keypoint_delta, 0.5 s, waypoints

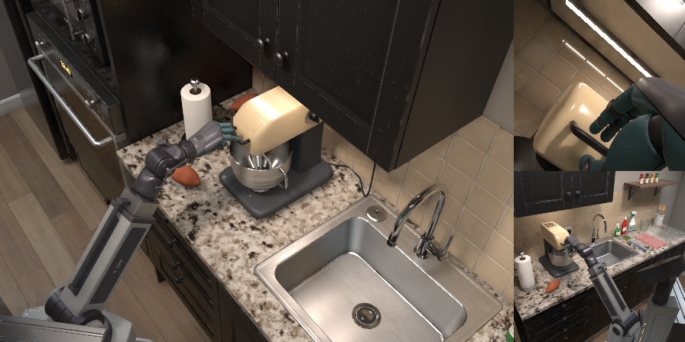R -83 1119 1180, 61 65 46, 52 -76 38, 25, tips 15 28 122, 21 68 123, 4 68 123, -12 68 120, -28 70 108. Camera 2321, 0 73 68, 100 0 0

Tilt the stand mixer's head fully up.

R514503509506490505494508496t500507501i500494500m500494501r500489500l500491500
